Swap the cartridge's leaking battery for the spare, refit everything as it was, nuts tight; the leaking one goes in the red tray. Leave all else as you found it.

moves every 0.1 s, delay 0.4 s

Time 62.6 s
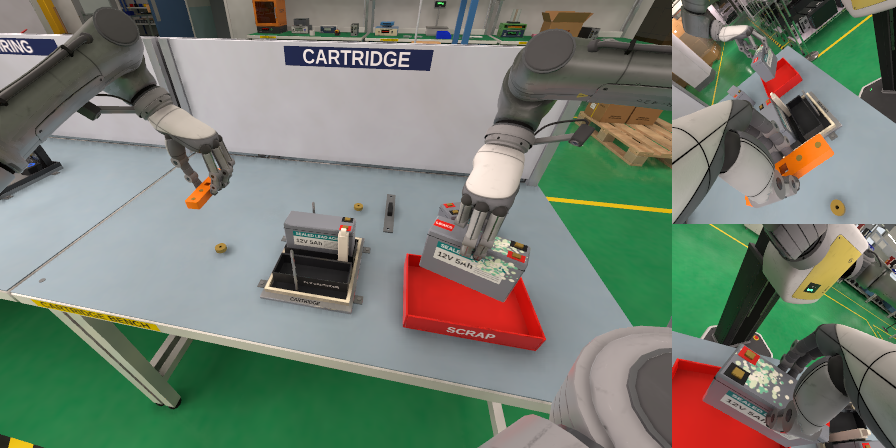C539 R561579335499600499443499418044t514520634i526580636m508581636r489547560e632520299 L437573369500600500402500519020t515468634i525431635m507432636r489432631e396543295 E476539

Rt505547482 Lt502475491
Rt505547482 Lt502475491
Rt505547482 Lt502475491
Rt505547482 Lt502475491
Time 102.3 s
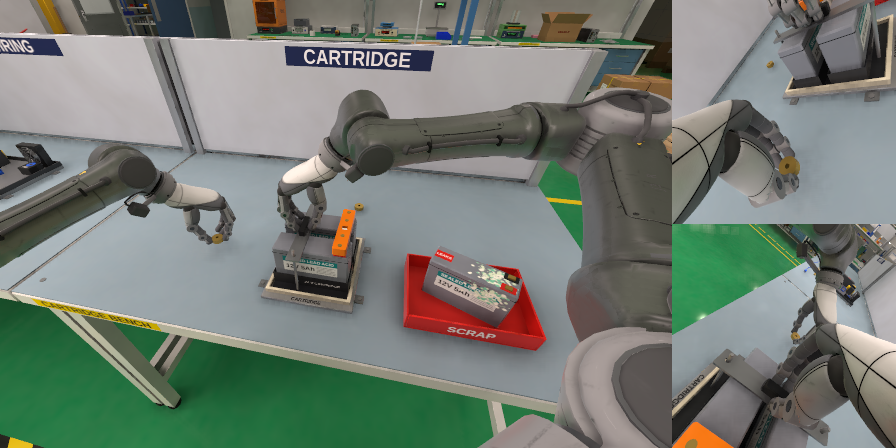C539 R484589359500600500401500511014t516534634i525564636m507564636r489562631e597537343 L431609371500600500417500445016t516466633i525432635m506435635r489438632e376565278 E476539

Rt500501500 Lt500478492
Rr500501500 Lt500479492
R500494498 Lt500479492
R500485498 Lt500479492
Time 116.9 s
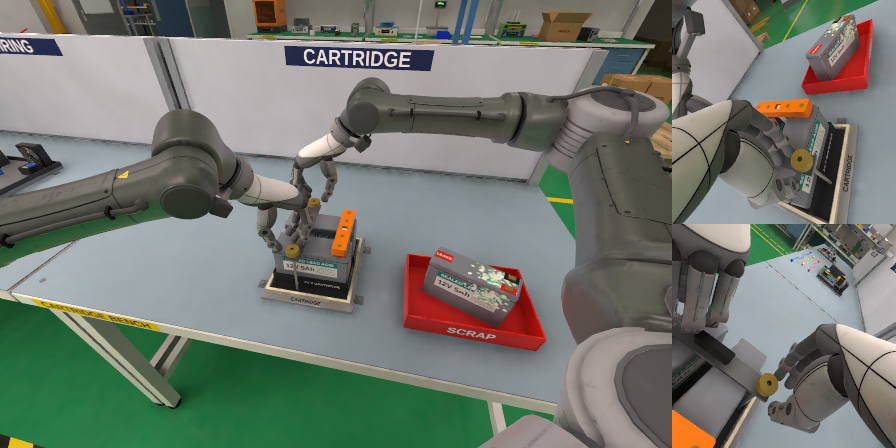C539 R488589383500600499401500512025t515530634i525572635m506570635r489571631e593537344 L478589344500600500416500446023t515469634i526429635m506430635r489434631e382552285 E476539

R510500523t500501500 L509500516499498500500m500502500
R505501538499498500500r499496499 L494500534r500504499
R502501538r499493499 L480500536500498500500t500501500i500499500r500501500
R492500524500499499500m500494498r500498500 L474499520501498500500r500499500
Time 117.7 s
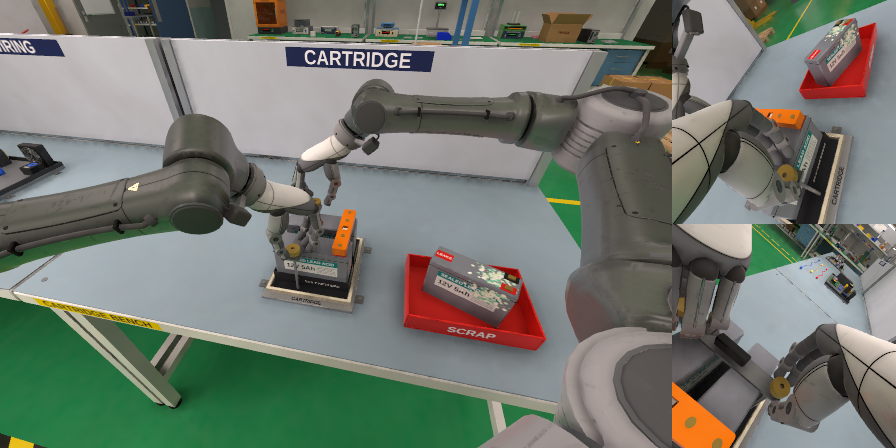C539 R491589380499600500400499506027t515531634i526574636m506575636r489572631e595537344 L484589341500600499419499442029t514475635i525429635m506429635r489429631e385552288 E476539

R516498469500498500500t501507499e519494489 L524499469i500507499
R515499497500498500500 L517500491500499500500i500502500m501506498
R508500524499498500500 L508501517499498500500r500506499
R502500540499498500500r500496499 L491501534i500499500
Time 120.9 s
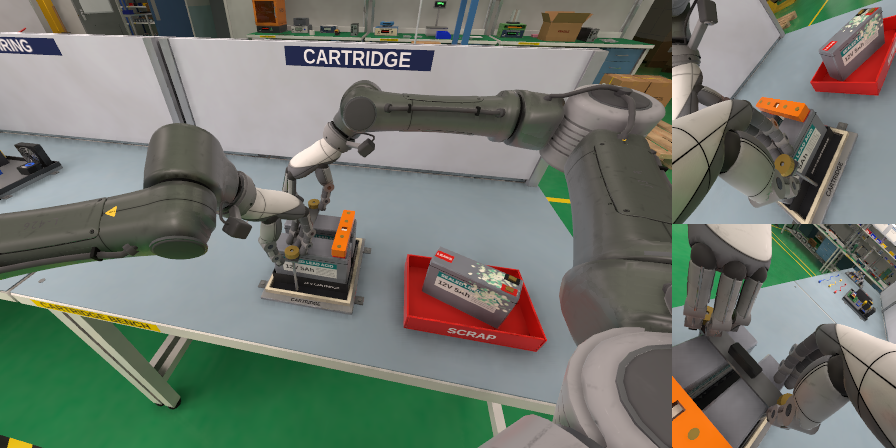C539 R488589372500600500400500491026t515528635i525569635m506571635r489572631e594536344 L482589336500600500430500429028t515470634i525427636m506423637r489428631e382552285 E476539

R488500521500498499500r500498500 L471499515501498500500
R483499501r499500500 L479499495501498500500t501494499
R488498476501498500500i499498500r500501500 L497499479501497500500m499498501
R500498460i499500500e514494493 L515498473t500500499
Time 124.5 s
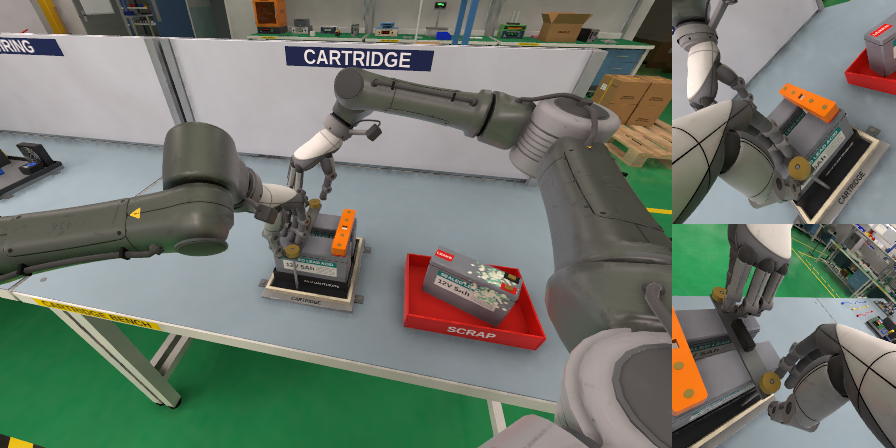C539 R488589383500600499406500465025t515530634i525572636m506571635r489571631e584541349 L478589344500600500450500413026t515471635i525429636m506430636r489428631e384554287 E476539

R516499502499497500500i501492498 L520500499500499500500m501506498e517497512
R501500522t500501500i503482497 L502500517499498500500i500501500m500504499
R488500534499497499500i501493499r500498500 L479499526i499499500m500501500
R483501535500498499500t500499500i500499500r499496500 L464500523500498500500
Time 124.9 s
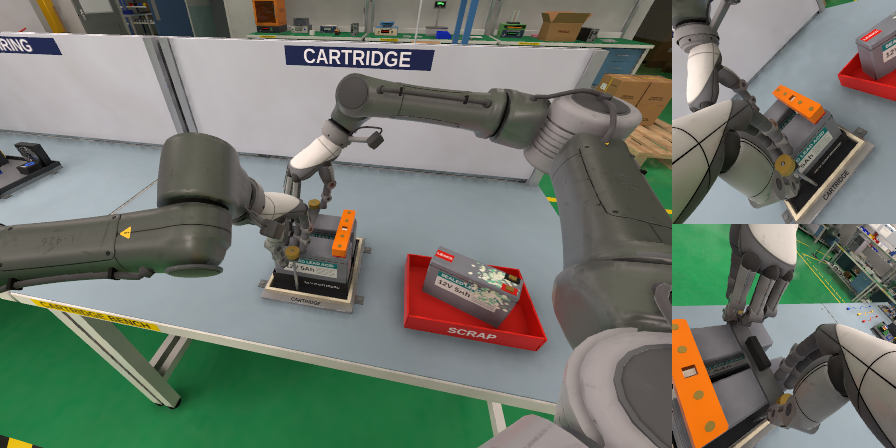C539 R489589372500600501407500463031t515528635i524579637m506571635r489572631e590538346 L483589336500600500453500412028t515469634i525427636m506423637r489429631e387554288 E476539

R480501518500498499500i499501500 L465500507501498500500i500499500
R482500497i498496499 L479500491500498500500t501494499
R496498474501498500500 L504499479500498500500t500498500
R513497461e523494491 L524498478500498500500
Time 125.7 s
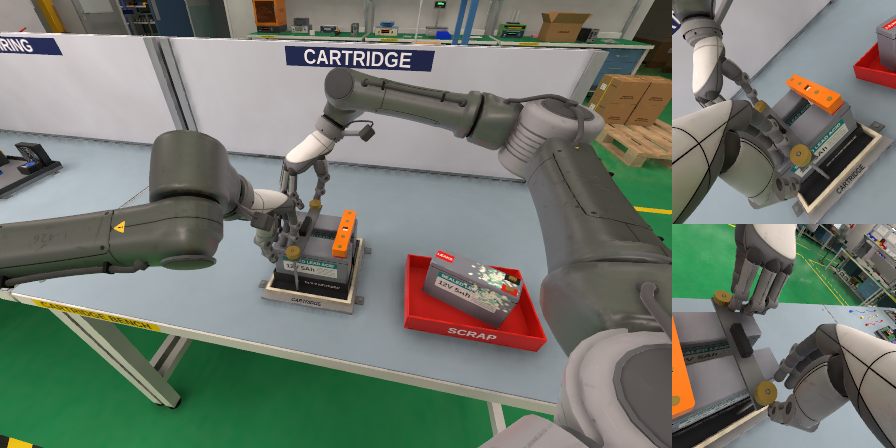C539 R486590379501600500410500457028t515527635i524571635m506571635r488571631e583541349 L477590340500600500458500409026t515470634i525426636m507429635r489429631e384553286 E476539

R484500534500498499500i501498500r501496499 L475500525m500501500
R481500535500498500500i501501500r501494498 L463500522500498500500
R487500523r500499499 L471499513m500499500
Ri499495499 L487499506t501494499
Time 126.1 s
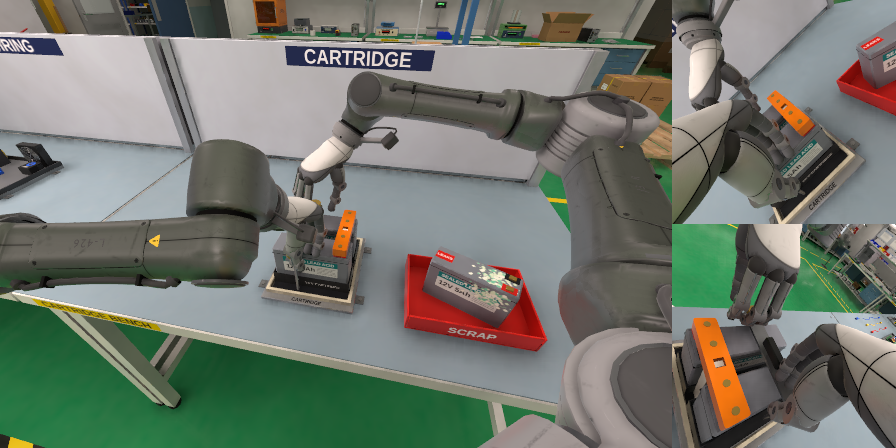C539 R494589372499600500411500455025t515530634i524572635m506571635r488576632e591539346 L488589336500600500460500408024t515470634i525430635m507429636r489427632e392553293 E476539

R501499501i499496499 L500499499
Ri500499500r500500501 Li500499500
hold
hold
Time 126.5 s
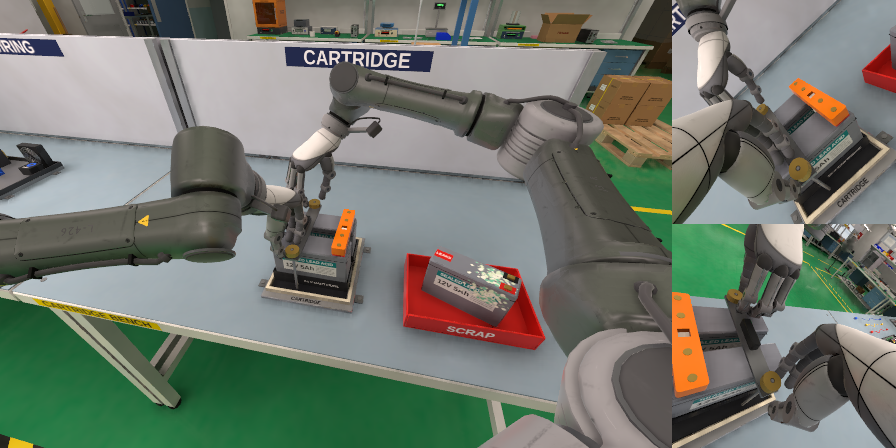C539 R488590384500600499412499452026t515530634i525574636m506571635r489571631e581542351 L478590345500600500463500407026t515471635i525429636m507429636r489428631e387554289 E476539

R492499492e495497501 L495500490
R486499485 L492499481
R491498480 L501499480
R502498481 L513499487e509498507
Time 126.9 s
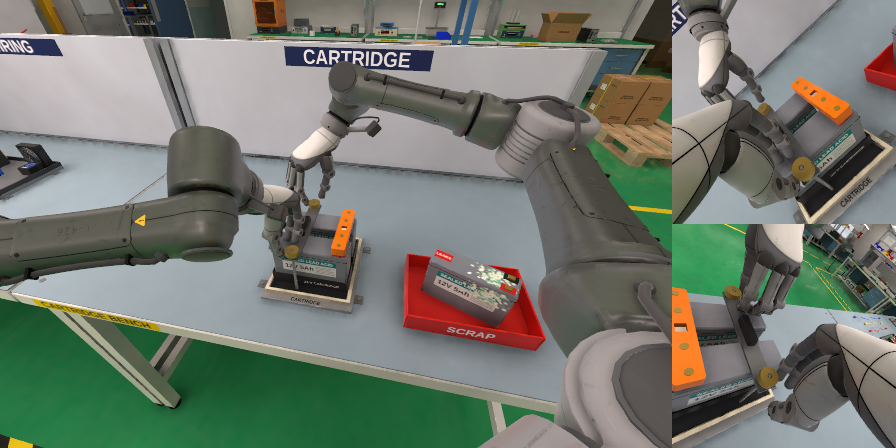C539 R488590385500600500412499452025t515530634i525572636m506571635r488572632e580542350 L478589345500600500463500407024t515469634i525429635m507429635r489429631e386554288 E476539

R511498489500500500500 L518499496i500506499e513497510
R512498496t501506499i500498500m500498500r500497500 L512499502t500499500i500505499m500502500r500502500e509497507
R507498499500501500500t501506499i500495500m500495500r500494500 Lt501496500m500501500r500505500e504500503
Ri500495500 L500499501500501499500i500499500r500505500
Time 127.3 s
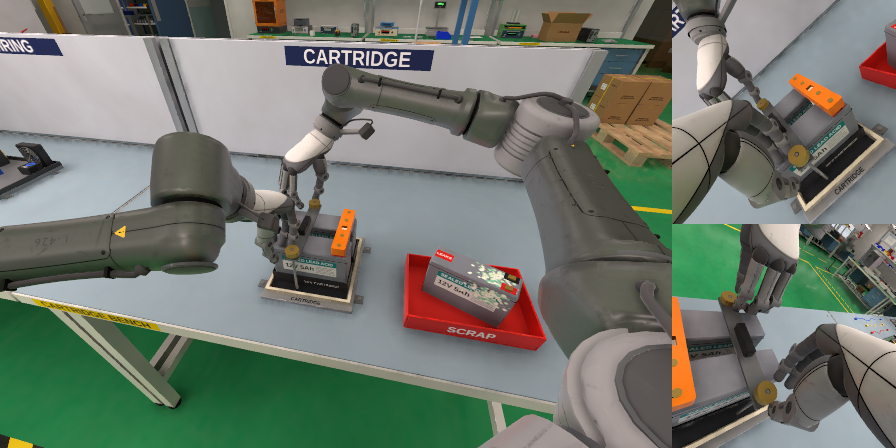C539 R485589380500600500412500452026t515528635i525571635m506571635r488571632e580541350 L477589340500600500463500407027t515469634i525423636m507429635r489429631e384554286 E476539

Rt501507498i500497499m500499499 Lt501496500r500504500
R500500499t503530489i498486494m500493496r500497500 Lt501490497i499507498m500504498r500501500
Rt507549474i496475488m500487494 Lt504467485i498520493m500511495
R499499498500503500500t509556464i495469484m500483492 L500499499500503500500t508449469i497531487m499517493
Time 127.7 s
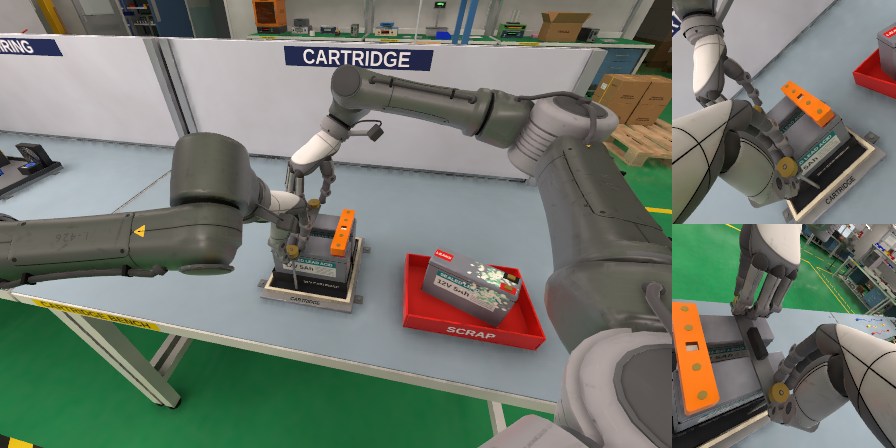C539 R488589378500600500412500453023t515530634i525569635m506569635r488568632e583540349 L481589340499600500463500407024t515468634i525428635m507429636r489431631e387552289 E476539

R498499498500516500500t509554464i495469483 L499499499500516500500t509445462i497529486m499519492
R498499498500530500500t508552466i494469484m499481491r500499500 L499498500500529500500t509446463i498530486r500501500
R498499498501538500500t507548471i494472486m499483492 L498498501501537500500t509447463i501532485m500519492
R499499499501540500500t506543477i495476489m499485494 L499498502501540499500t508450466i498529486
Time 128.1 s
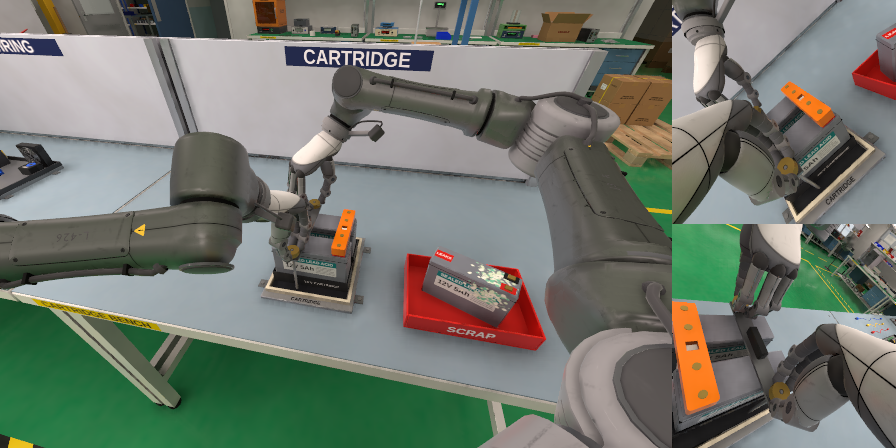C539 R489589379500600500412500453016t516534633i526565634m506567634r488564632e584540349 L481589340500600500462500407017t516465634i525433634m507430635r489434631e387553289 E476539

R499499499500540500500t504538482i496480491m499488495e515486490 L499498502500540499500t506454471i497525488m500518492
R499499498500540501500t503532487i494484494m499489496 L500498502500540499500t505459477i497520491m501516493
R498499497501540501500t502525490i492489496m500492497 L500498504500540500500t504465482i496511495m502513495
R498499499501540501500t502521493i495490497m501493498 L500498504500540500500t503468485i497509496m502513495
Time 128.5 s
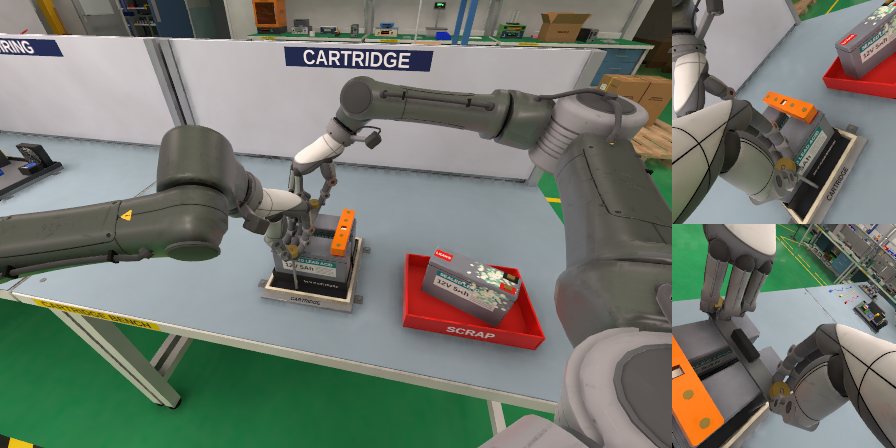C539 R489589379501600500401501486014t516535633i526565634m507567634r488563632e591538346 L481590340499600500434499425013t517462633i524434634m505431635r489435631e383553287 E476539

R498499500500540501500t501518494i496491497m501493497 L501498504500540499500t503470486i498509496m501512495
R500499502501538500500t501517494i497493497m500488495 L501498504500538499500t503472487m500512495
R501499503501525500500t501518493m500487494 L502498505500525499500t502474488i499506498
Rt502523491i498494497m499485494 L504497506501511500500t503473487i499504499m500514495
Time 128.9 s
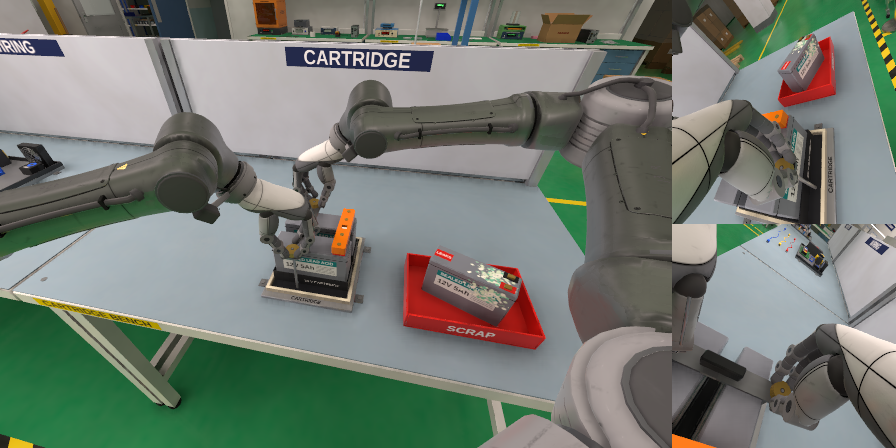C539 R489589379501600500406501534014t516536633i528564635m506568635r488563632e596533343 L481589340500600500406500465010t517461632i525440632m504429635r489435631e384551288 E476539

Rt503530487i499492497m499483493 L505497505t503471485i499506498m501515495
Rt503535484i498490496m499482492 Lt503471485i499507497m501516494
Rt502527489i499492497m500485494 Lt502478490i499505498m501512496
Rt500508497i500499499m501495498 Lt501492497i500501499m500504499
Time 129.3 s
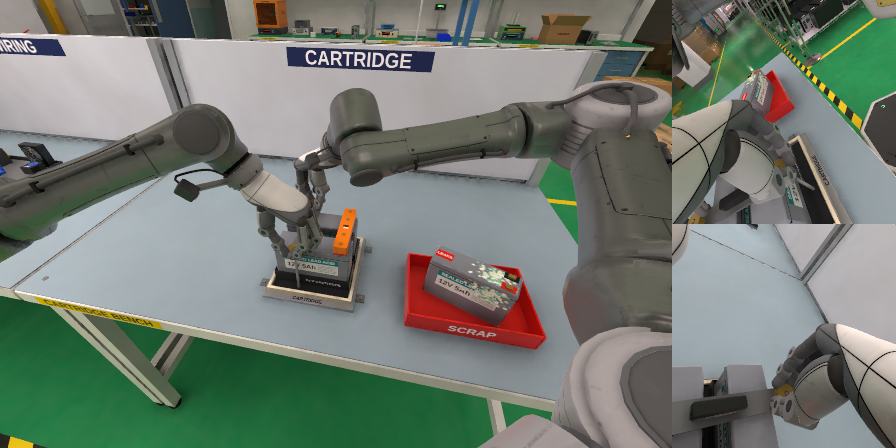C539 R488589378500600500437500577012t516536633i524559633m506570636r488563632e594535345 L481590339500600499402501519005t517457631i523444630m505428636r489435631e392554293 E476539

Rt499496501i501505502m501500500 Lt500501500i500499500m499500500
Ri500505501r500501500 Li500498500m499499500r500499500
Rt499497500i500505501m500500499r500502500 Lt500499499r500498500
R505500505t500499499i500505501m500500499 Lt501497499i500499500m500499500r500498500
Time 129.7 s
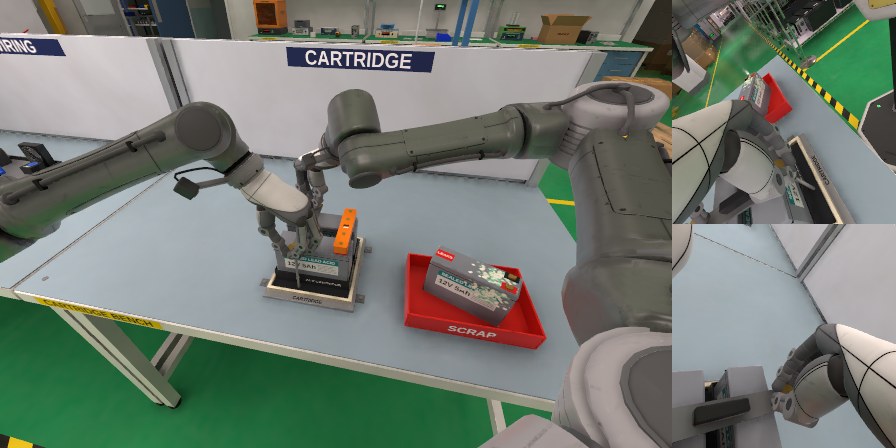C539 R488589378500600500438500578006t517541632i523554631m505571636r488563632e594535345 L481589340500600500402500521005t518457631i523445631m506427636r489435631e392553293 E476539

R505498505t500497500i500508502m500502500r500504500 L504497505t500498499i500497501m500497500r500496500
R505491505t499492500i501517503m500506499r500508500 L504490505t499506500i500489503m500494500r500492500
R506482505t498490501i501522504m500507500r500512500 L503481504t498511500i500481503m501494499r500491500
R508470501500501500500t499493501i500519503m500503500 L498469503t498512501i500480503m501497499
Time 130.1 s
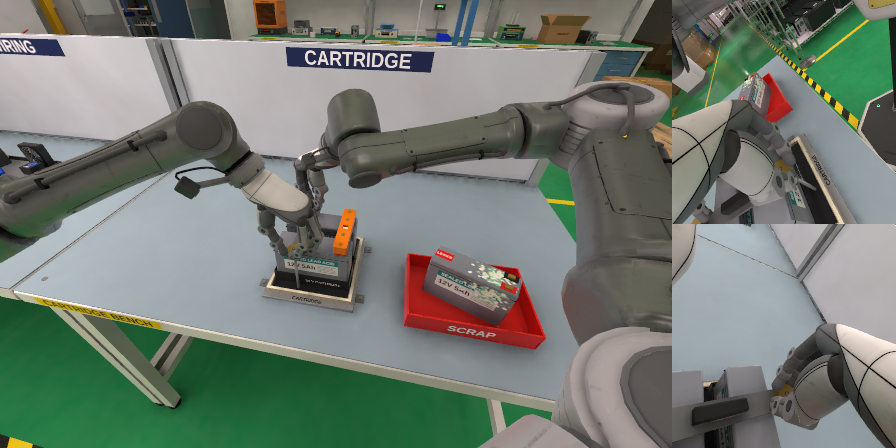C539 R488589378500600500438500578013t516535633i524556631m506572636r488564632e594535345 L481589340500600500402500521012t516463633i524443631m505426636r489434631e392553294 E476539

R511459496i500506501m500499500e507477491 L490459500t499507501i501491501m501501499r500497500
R516454492i500498500 L482455500i501500501m500503500
R519458493 L478459501m500503500
R518469495 L481470502
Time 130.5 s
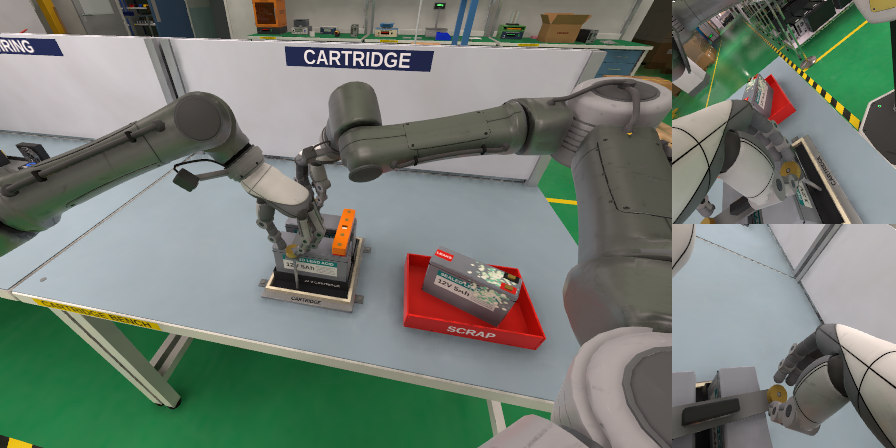C539 R489586379500600500438500579031t515528633i525572634m506578635r488572632e593533344 L481586340500600500402500521026t516469633i524431634m505421636r489426631e393551293 E476539

R512480498 L487480503
R506490498 L493491501
R502495499 L497496500
L499498498e501495500
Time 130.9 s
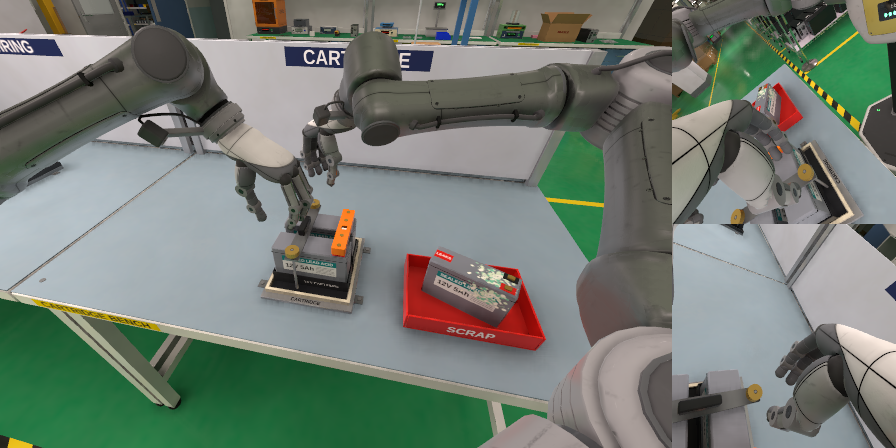C539 R494572377500600500439500579036t514525634i525578636m506577635r488577632e599525339 L476571341500600501402500521037t514476634i525423635m506422635r489423631e391543292 E476539

Le501496500
hold
hold
L500501499500496500500i500502500m500502500r500502500
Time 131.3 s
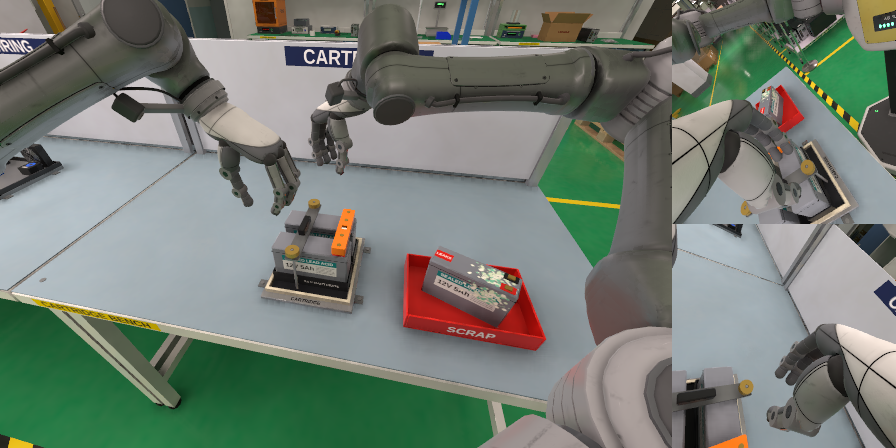C539 R498564377500600500439500579036t514525634i525577635m506577635r488577632e601522336 L471564342500600500402500521036t514476634i525424635m506423635r489423631e390540291 E476539

L501503498500492500500t501496500i500505500m500505500r500505500
L502505498500487500500
L504507497500484500500m500503500
L505508498500481500500t500497500
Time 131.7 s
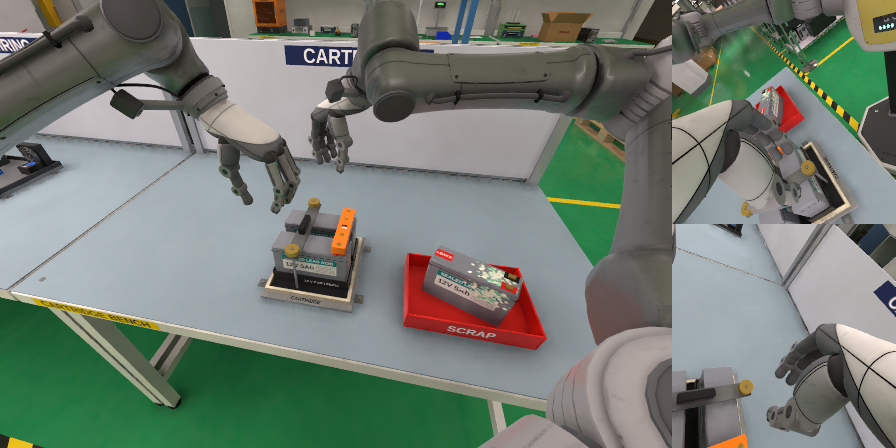C539 R498564377500600500439500579036t514525634i525577635m506577635r488577632e601522336 L471564342500600500402500521036t514476634i525424635m506423635r489423631e390538291 E476539

L504508498500480500500t500496499i500503499m500502499
L504507497501480499500t500501500i500501500m500501500
L504507497501480499500t500501500
L504508497501480500500t500492498i499504499m500502499
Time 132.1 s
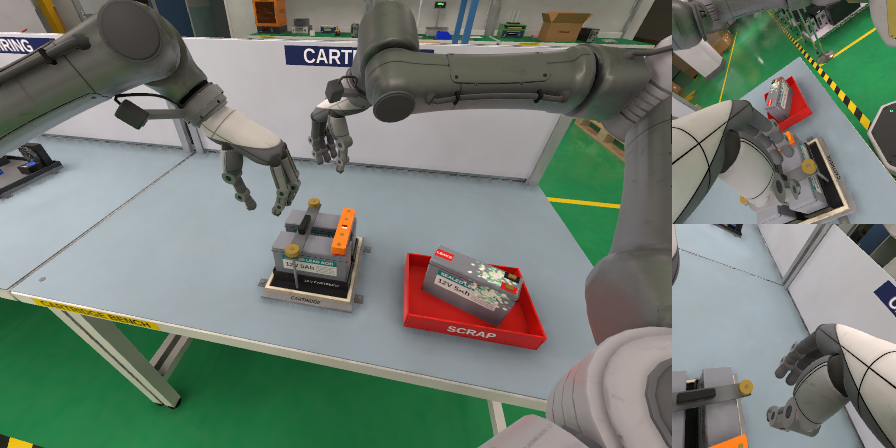C539 R498564377500600500439500579036t514525634i525577635m506577635r488577632e601522336 L473566342500600500400500505028t515472634i525429635m506428635r489428631e387539289 E476539

L504508498500480500500t500501501i500499500m501500500
L505508498500480500500t499500500i500501500
L505507497500480499500t499503501i500497501
L505508497501480500500
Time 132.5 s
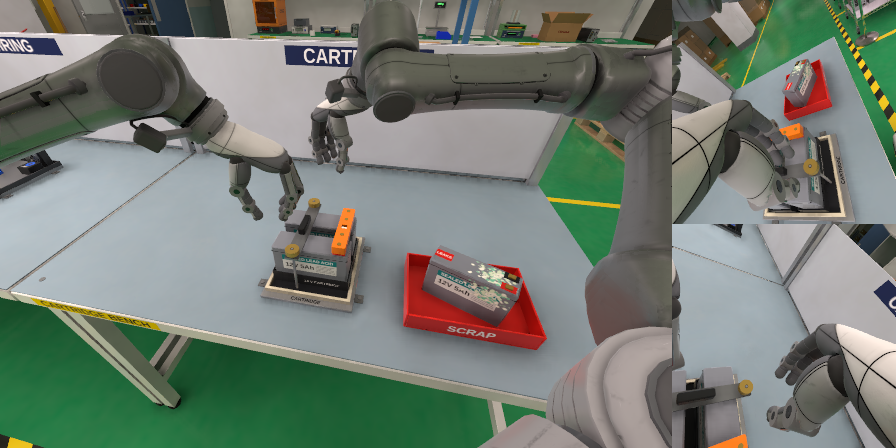C539 R498564377500600500439500579036t514525634i525577635m506577635r488577632e601522336 L474569342500600500402500480025t515471633i525430635m506429635r489428631e383538285 E476539

L504508497501480500500
L504508498500480500500
L504509498500480500500
L505510498500480500500
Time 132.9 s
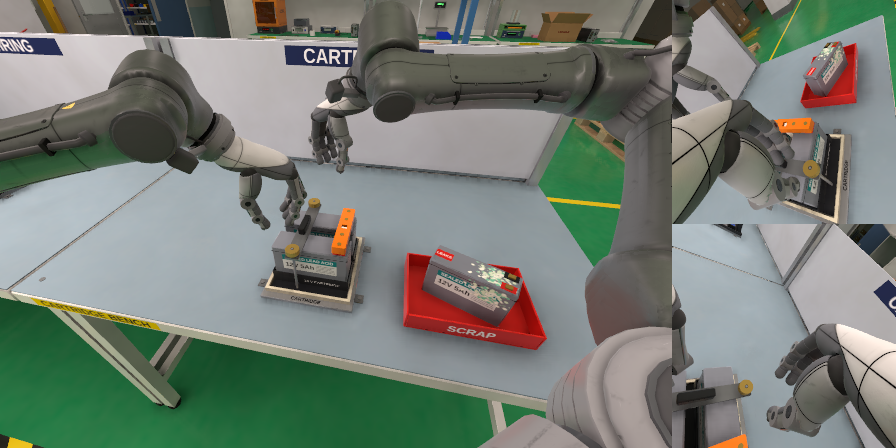C539 R498564377500600500439500579036t514525634i525577635m506577635r488577632e601522336 L477573341500600500413500450023t515470634i525431635m507429635r489428631e381536283 E476539

L505510497501480500500
L504511497501480500500
L504512497500481500500e508505508
L503515498500485500500e509507508
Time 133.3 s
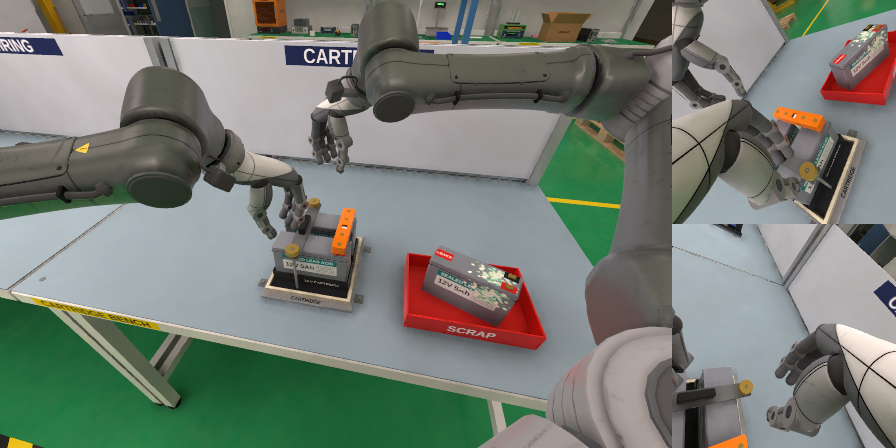C539 R498564377500600500439500579036t514525634i525577635m506577635r488577632e601522336 L478577341499600500431499428024t515470634i524429636m507429635r489428631e382536284 E476539

L503517498500490500500e505510506
L501516498
L498512498
L488507498
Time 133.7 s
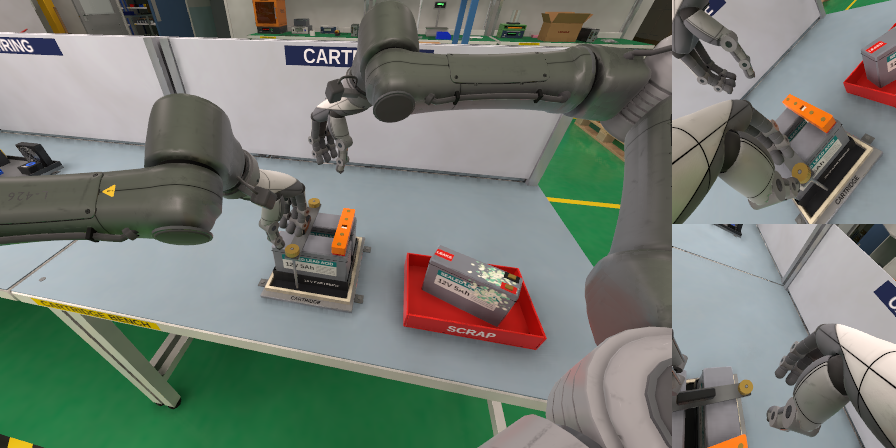C539 R498564377500600500439500579036t514525634i525577635m506577635r488577632e601522336 L480582340500600500454500411024t515470634i524429636m507429635r489428631e385539287 E476539

L481502497
L495500492
L517499487i500506498
L535499483i500509498
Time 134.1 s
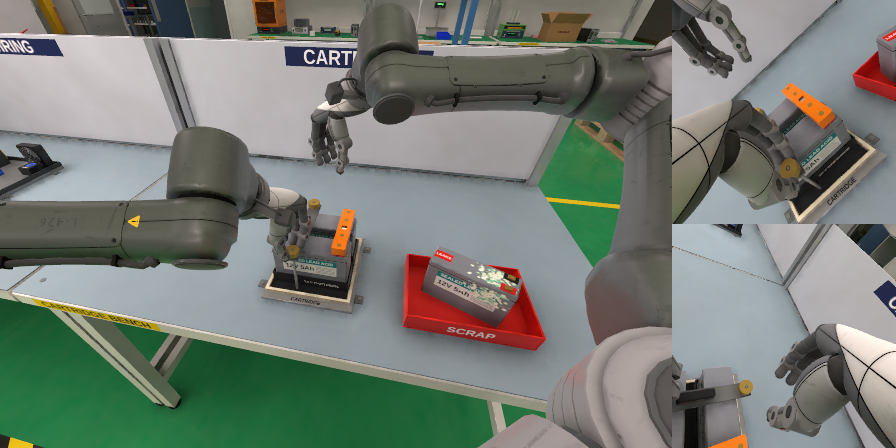C539 R498564377500600500439500579036t514525634i525577635m506577635r488577632e601522336 L481588340500600500462500407024t515470634i524429636m507429635r489428631e386543288 E476539

L538499484i500511498
R502498497 L523499498i500505499
L499499516i500499500r501505499
L474499524
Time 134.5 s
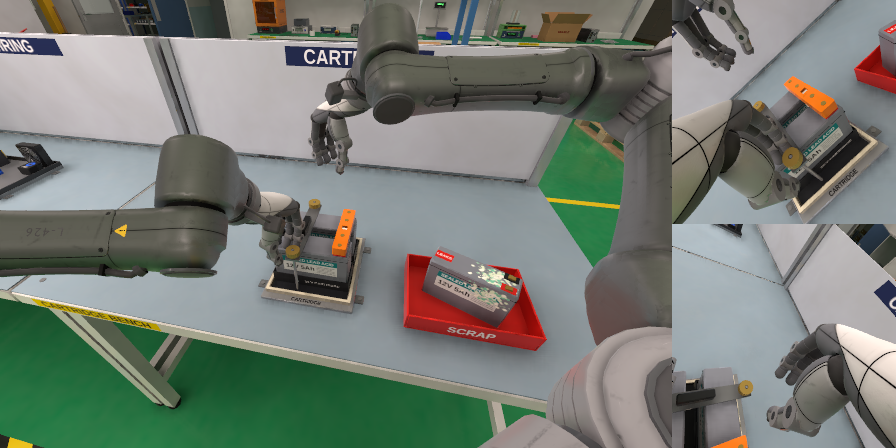C539 R498564377500600500439500579036t514525634i525577635m506577635r488577632e602522336 L478589339500600500463500407029t515470634i524421637m507429635r489428631e385544287 E476539

L462500519i500498501
L466499503e477498482
L480499489t501494499
L505499481t500498500
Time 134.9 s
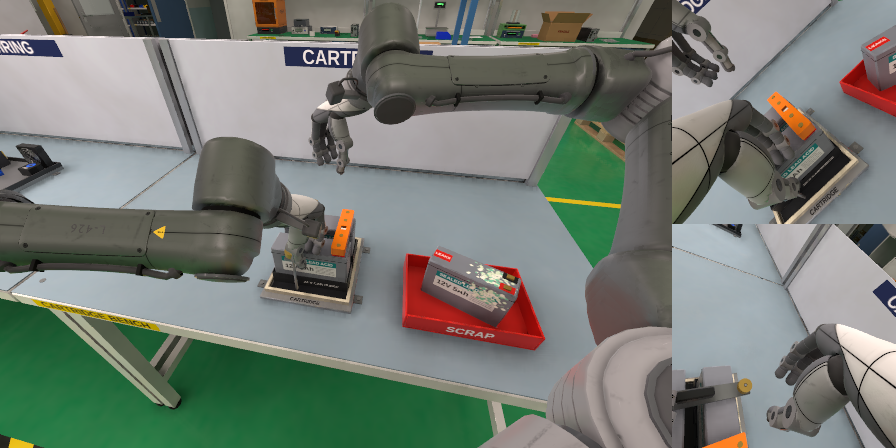C539 R498564377500600500439500579036t514525634i525577635m506577635r488577632e601522336 L488589337499600500462500407023t515470634i525432634m507429635r489427632e391544292 E476539

L524499481
L536499482
L537500484i500508498
L521500499i500503499m500507498
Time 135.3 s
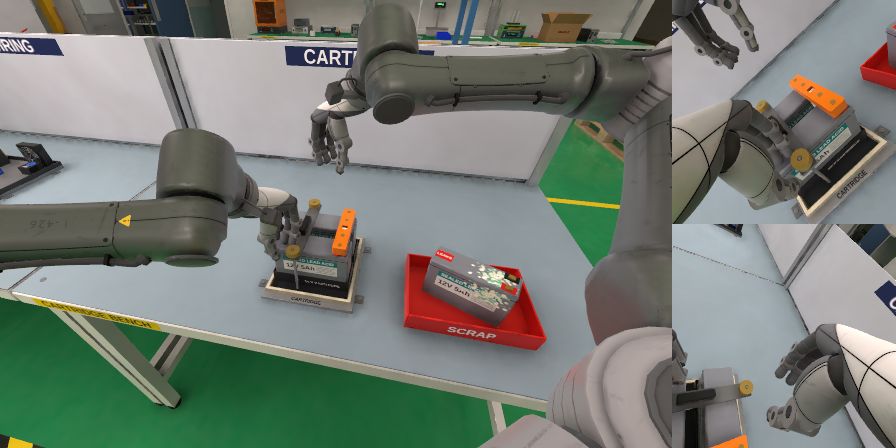C539 R498564377500600500439500579036t514525634i525577635m506577635r488577632e602522336 L476589341500600500462500407025t515470634i525429636m507429635r489428631e383543285 E476539

L499499516i499500500r500505499
L475499524i500499500
L463500519m500499500
L465499504
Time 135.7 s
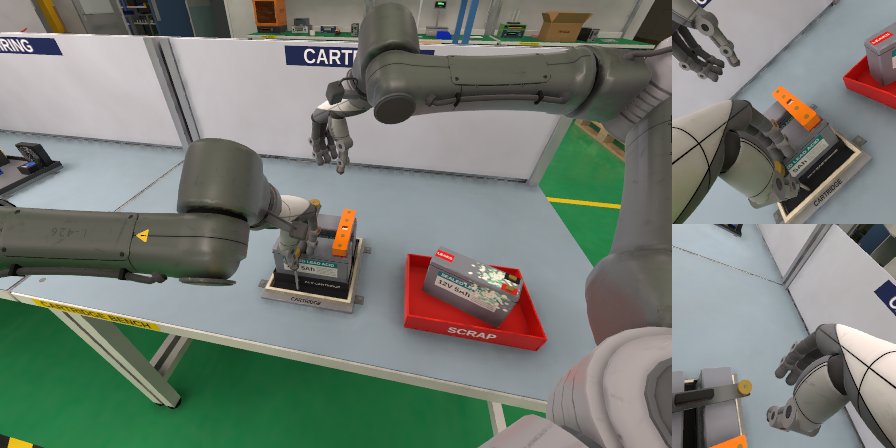C539 R499564377500600500439500579036t514525634i525577635m506577635r488577632e601522336 L487589336500600500462500407025t515469634i525429635m507427636r488424632e390543291 E476539

L479499490
L504499481e497498498
L524499481e515496511
L537499481
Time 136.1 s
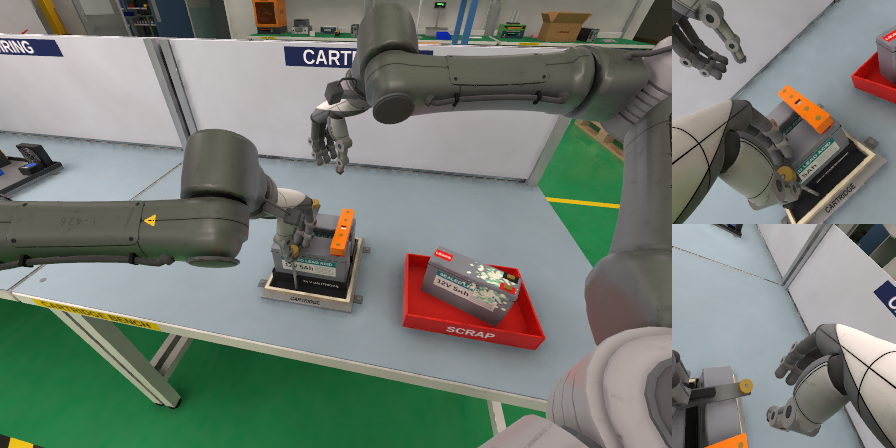C539 R498564377500600500439500579036t514525634i525577635m506577635r488577632e601522336 L481589343500600499462499408030t514475635i525429635m507429635r488428631e387544289 E476539

L537499484i499508499
L520500499i500502500m500507499
L498500517
L476500524m500501500
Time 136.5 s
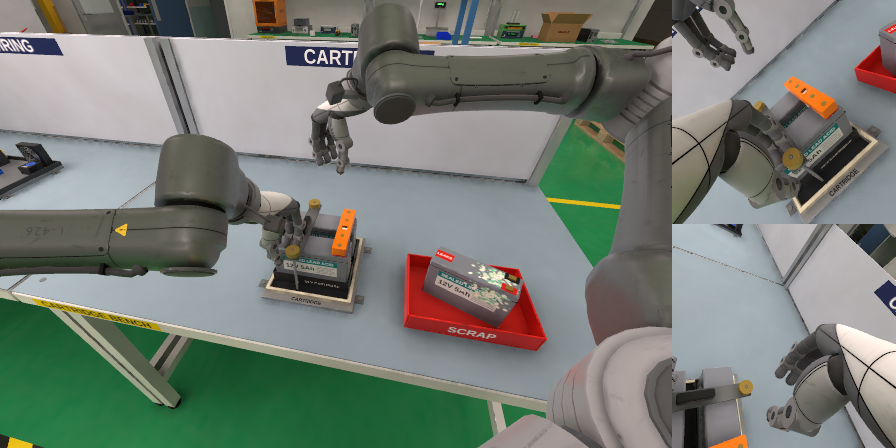C539 R499564377500600500439500579036t514525634i525577635m506577635r488577632e602522336 L478589339500600500462500407028t515470634i525422636m507428635r488428631e385543287 E476539

L465499520i500499500
L472499512
L486499506
hold
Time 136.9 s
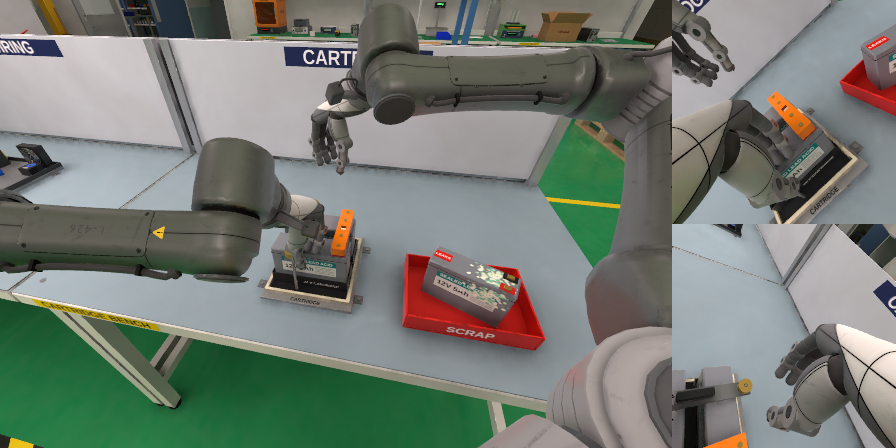C539 R498564377500600500439500579036t514525634i525577635m506577635r488577632e601522336 L487590339499600500462500408024t515470634i525430635m506429635r488428632e391543292 E476539

hold
hold
hold
L493499491
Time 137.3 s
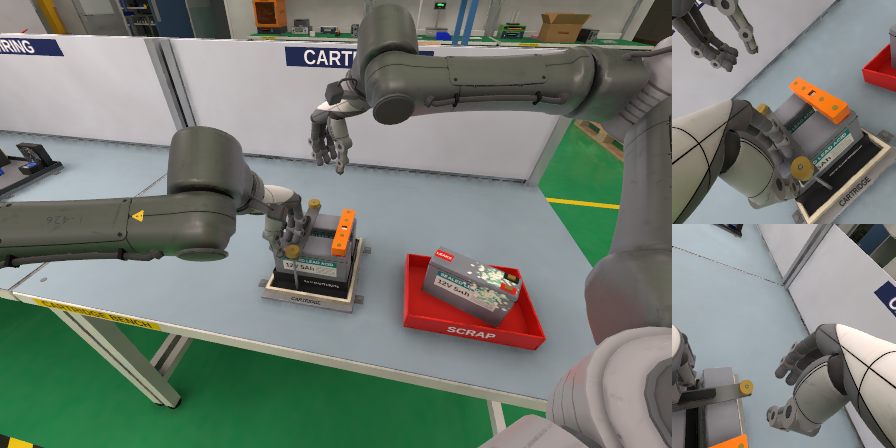C539 R498565377500600500439500579036t514525634i525577635m506577635r488577632e602522336 L478590345500600499462500408025t515470634i525429635m506429635r488428631e385544288 E476539

L490499484
L499499483
L513499487
L517499496i500504500
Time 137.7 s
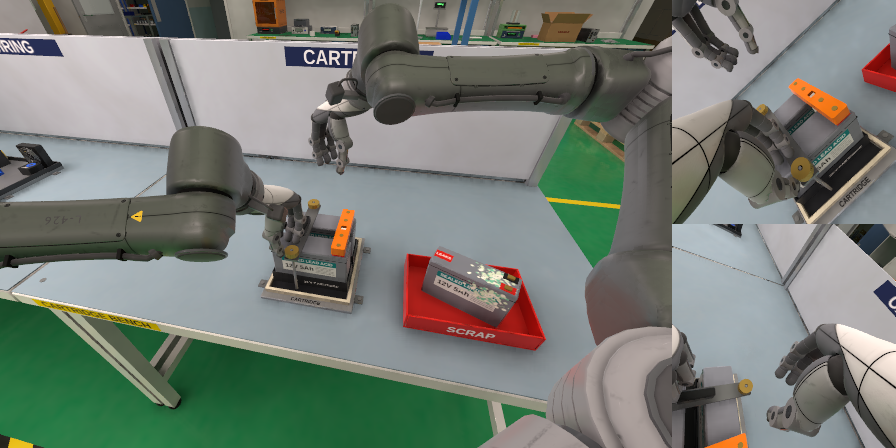C539 R498564377500600500439500579036t514525634i525577635m506577635r488577632e601522336 L478590345500600500462500408024t515470634i525429635m506429635r488428631e385544288 E476539

L512499502t500498500i500504499m500502500r500502500
L504498503t501495500i500501499m500501500r500505500
Li500498500r500505500
L499499500t500494498i500504499m500501499
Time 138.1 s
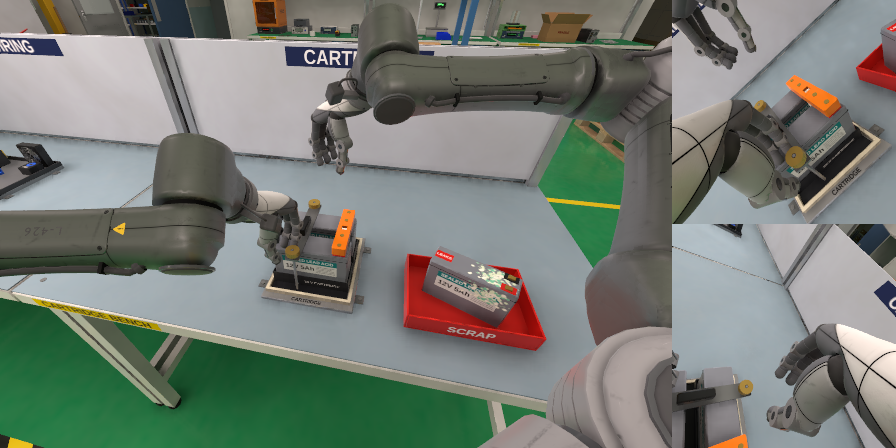C539 R498564377500600500439500579036t514525634i525577635m506577635r488577632e602522336 L477589340500600500462500407027t515470634i525424636m506429635r488428631e384544286 E476539

Lt502475491i498516496m500507497
Lt506456477i497527490m500514495
L500498500501503500500t509444462i496531485m499517492
L500498500501516500500t509445463m499516493
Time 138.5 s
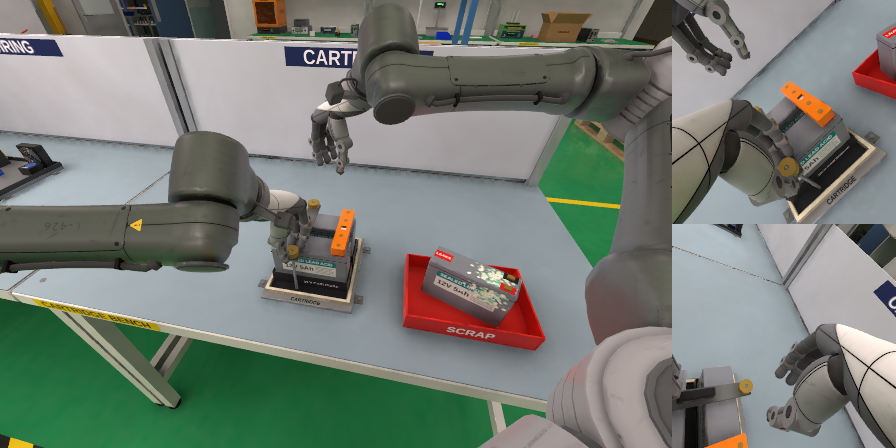C539 R498564377500600500439500579036t514525634i525577635m506577635r488577632e601522336 L481589340500600500462499408023t515468635i525427635m506430635r488432632e386544288 E476539

L501498500500530500500t509445462i495532484m499517492r500502500e489495491
L501498500500538499500t508448465i495531485m500516493
L502498500500540499500t507452470i495530486m500513494
L501498499500540499500t506457476i497527489m500510496
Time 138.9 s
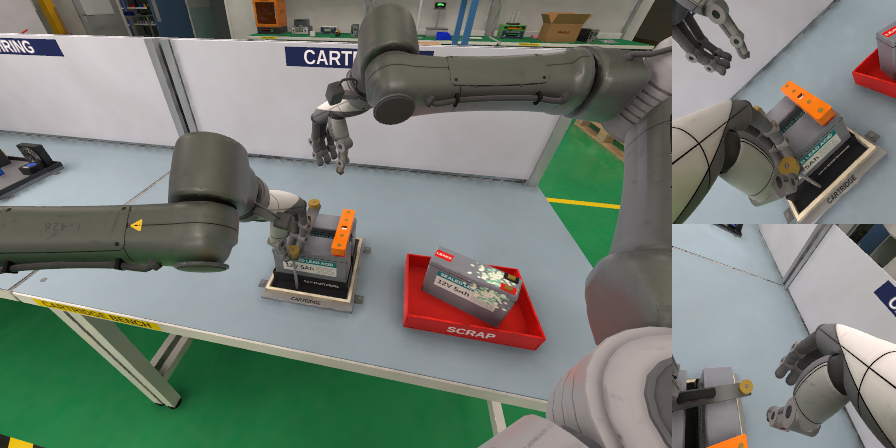C539 R498564377500600500439500579036t514525634i525577635m506577635r488577632e601522336 L481589341500600500461500408015t516465633i525433634m506433634r488434631e386544288 E476539

L502499499500540500500t504461481i498524491m500508497
L502498500500541500500t503466484i494519492m501508497
L503498500500542500500t502473488i491514494m502507497
L502499500500541499500t502478491i495513495m502507497
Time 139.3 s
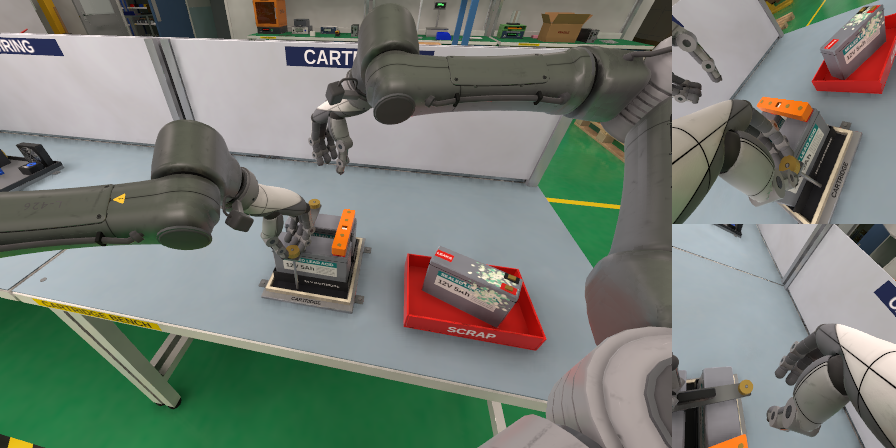C539 R498564377500600500439500579036t514525634i525577635m506577635r488577632e602522336 L481589341500600500428500431014t516463633i524431635m506435634r488435631e382542285 E476539

L502499499500538499500t501479492m502507497
L502499499500526499500t502474490i497517494m501510496
L502499499499512500500t504465484i498521492m500512495
Lt504461480i498524490m500511495
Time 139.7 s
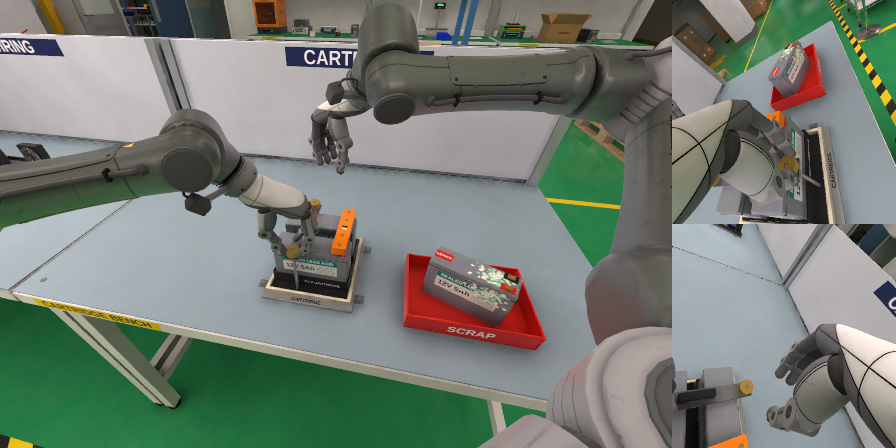C539 R498564377500600500439500579036t514525634i525577635m506577635r488577632e602522336 L480589341499600500402499479014t516463633i527432635m504433635r488436631e386543288 E476539

Lt505459479m500511495
Lt503468486i498520493m500510496r500501500
Lt501489497i498507498m500503499
L501499497500500500500t500501500i499500500m500499500r500499500
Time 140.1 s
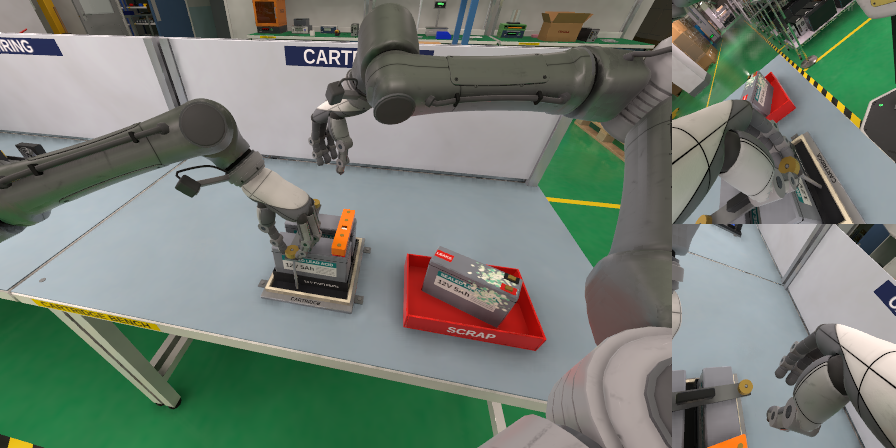C539 R498565377500600500439500579036t514525634i525577635m506577635r488577632e601522336 L481589341501600501402501521016t516465633i524431635m506434635r488436631e391547292 E476539

Li499499500
L500499498t500500499i500499500m500499500r500498500
Li500498500m500499500r500498500
Lt500501500i500497500m500497500r500496500
Lt499505500i500495500m500494500r500493500
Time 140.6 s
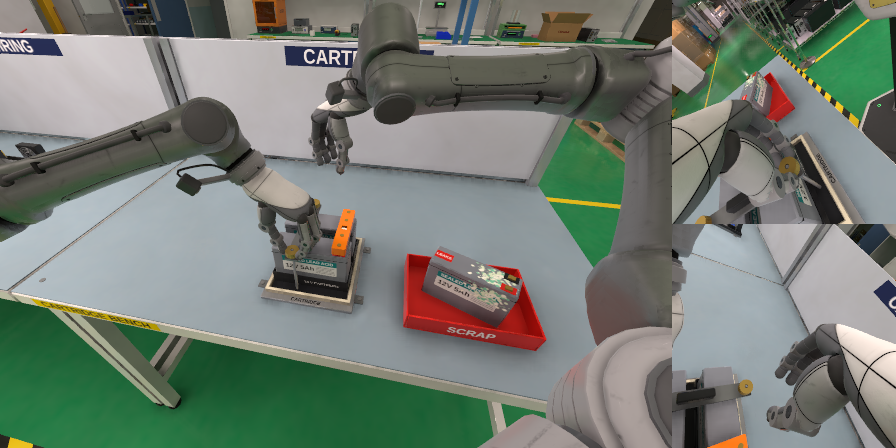C539 R498564377500600500439500579036t514525634i525577635m506577635r488577632e601522336 L481589341500600500402500522018t516466634i525431635m506433635r488436631e392547292 E476539

L500499498501498500500t499506500r500492500
L499499499501485500500t499504500i500498500
L499499499500470500500i500501500
L498499498500462500500i500501500
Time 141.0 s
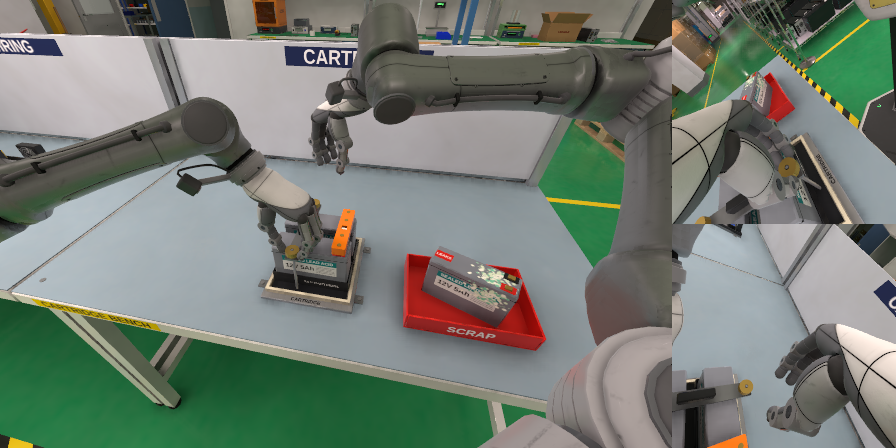C539 R498564377500600500439500579036t514525634i525577635m506577635r488577632e601522336 L481589341500600500402500522023t515469634i525428635m506430635r488432631e392547292 E476539

L499499498500460500500
L500499498501460500500
L500499499501460499500
L500499498501460499500
